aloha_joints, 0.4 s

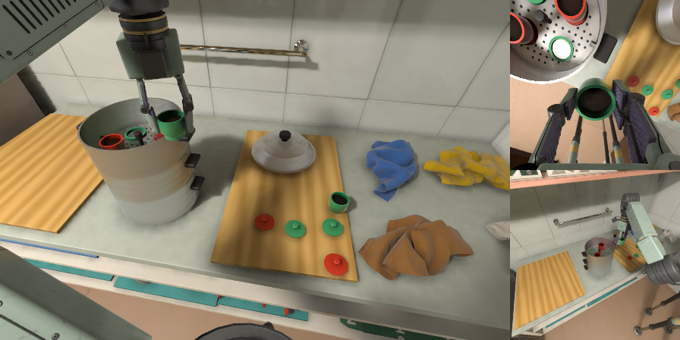R joints -70 119 66 96 57 108 -46, 648 99 311, -1 0 -100, 15 -99 0, 49. Torso joints 605. Base. Camera 238 -10 559, 72 -9 -69, -12 -99 0
[-1.221, 2.072, 1.157, 1.668, 0.997, 1.883, -0.802, 0.41, 0.605, 0.000, 0.000, 0.000]

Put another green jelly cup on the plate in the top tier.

[-1.212, 2.059, 1.282, 1.477, 1.091, 1.871, -0.827, 0.36, 0.605, 0.000, 0.000, 0.000]
